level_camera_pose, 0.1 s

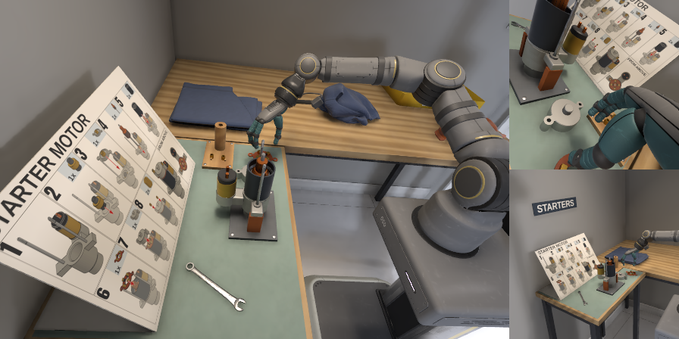R 81 433 581, 3 98 -21, -90 -6 -43, 51, tips 13 8 105, 20 71 106, 5 72 105. Base. Camera 516, 8 68 73, 99 -12 0
R520608395503598479410494457051t500500500i500500500m500500500 B500500500

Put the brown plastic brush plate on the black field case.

R521613402503600493417498445051
